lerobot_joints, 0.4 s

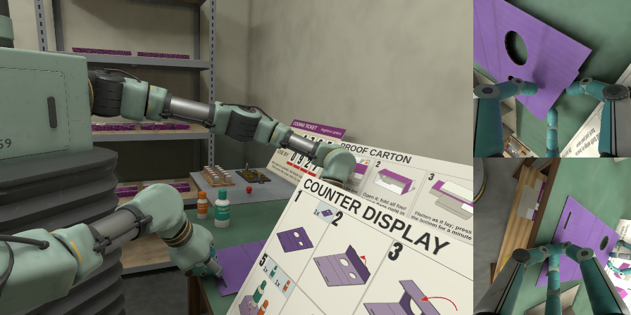R joints 62 2 -93 99 -148 65 -142, 381 219 14, 9 58 -81, 68 55 48, 0, tips 0 -4 145, 8 5 146, -4 7 145. L joints 75 47 -97 38 -83 95 58, 552 436 21, -3 -45 -89, -24 87 -43, 48, tips 0 32 133, 28 -16 133, -29 -15 132. Torso joints 368. Base. Camera 730 -273 413, -50 84 -22, 86 52 3
{"right_j1.pos": 62.4, "right_j2.pos": 2.0, "right_j3.pos": -93.4, "right_j4.pos": 98.7, "right_j5.pos": -147.8, "right_j6.pos": 65.1, "right_j7.pos": -141.8, "right_grip.pos": 0, "right_thumb_x.pos": 0.0, "right_thumb_y.pos": -3.9, "right_thumb_z.pos": 145.0, "right_index_x.pos": 7.9, "right_index_y.pos": 5.3, "right_index_z.pos": 145.9, "right_middle_x.pos": -4.4, "right_middle_y.pos": 6.7, "right_middle_z.pos": 144.8, "left_j1.pos": 75.5, "left_j2.pos": 47.4, "left_j3.pos": -97.4, "left_j4.pos": 38.1, "left_j5.pos": -83.5, "left_j6.pos": 94.5, "left_j7.pos": 57.9, "left_grip.pos": 34, "left_thumb_x.pos": 0.0, "left_thumb_y.pos": 31.9, "left_thumb_z.pos": 132.6, "left_index_x.pos": 27.8, "left_index_y.pos": -16.0, "left_index_z.pos": 132.5, "left_middle_x.pos": -28.8, "left_middle_y.pos": -15.4, "left_middle_z.pos": 132.4, "t1.pos": 368.2, "forward.pos": 0.0, "left.pos": 0.0, "turn_left.pos": 0.0}

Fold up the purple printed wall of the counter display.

{"right_j1.pos": 62.2, "right_j2.pos": 1.9, "right_j3.pos": -93.5, "right_j4.pos": 98.1, "right_j5.pos": -147.6, "right_j6.pos": 64.9, "right_j7.pos": -142.0, "right_grip.pos": 0, "right_thumb_x.pos": 0.0, "right_thumb_y.pos": 3.1, "right_thumb_z.pos": 141.4, "right_index_x.pos": 0.6, "right_index_y.pos": 0.8, "right_index_z.pos": 141.2, "right_middle_x.pos": 0.3, "right_middle_y.pos": -0.7, "right_middle_z.pos": 141.1, "left_j1.pos": 75.6, "left_j2.pos": 54.2, "left_j3.pos": -95.6, "left_j4.pos": 55.6, "left_j5.pos": -86.0, "left_j6.pos": 80.3, "left_j7.pos": 84.6, "left_grip.pos": 34, "left_thumb_x.pos": 0.0, "left_thumb_y.pos": 32.0, "left_thumb_z.pos": 132.6, "left_index_x.pos": 28.0, "left_index_y.pos": -16.2, "left_index_z.pos": 132.3, "left_middle_x.pos": -24.8, "left_middle_y.pos": -18.4, "left_middle_z.pos": 132.4, "t1.pos": 368.1, "forward.pos": 0.0, "left.pos": 0.0, "turn_left.pos": 0.0}
